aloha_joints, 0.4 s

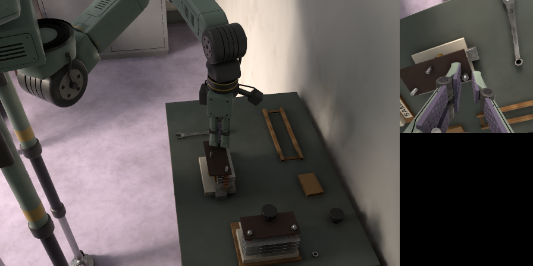R joints -37 108 80 126 69 87 -57, 550 -182 868, 0 0 -100, 54 84 -1, 15. Torso joints 584. Base. Camera 259 -808 1528, 26 68 -69, 93 -36 -1
[-0.653, 1.890, 1.399, 2.204, 1.209, 1.512, -1.001, 0.13, 0.584, 0.000, 0.000, 0.000]

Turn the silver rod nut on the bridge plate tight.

[-0.654, 1.899, 1.401, 2.210, 1.208, 1.503, -1.986, 0.13, 0.584, 0.000, 0.000, 0.000]
